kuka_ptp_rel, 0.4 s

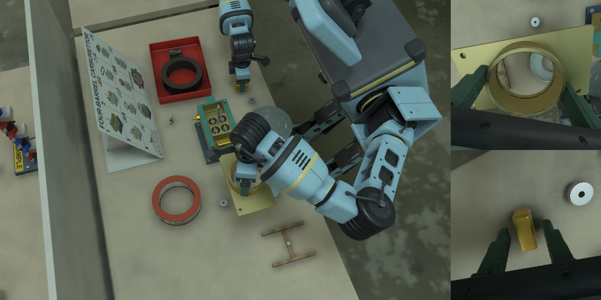R joints 117 53 -103 136 -101 81 -85, 349 -198 25, -1 1 -100, 17 99 1, 44. L joints 141 50 -87 100 107 -106 30, 490 272 275, 0 0 -100, -38 -92 0, 96. Torso joints 372. Base. Camera 664 686 1236, -13 -46 -88, -96 28 -1

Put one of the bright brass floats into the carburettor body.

R: PTP_REL {A1 -0.03, A2 -0.04, A3 0.00, A4 -0.09, A5 -0.02, A6 -0.03, A7 -0.05}
R: GRIP(3.7)
L: GRIP(84.5)
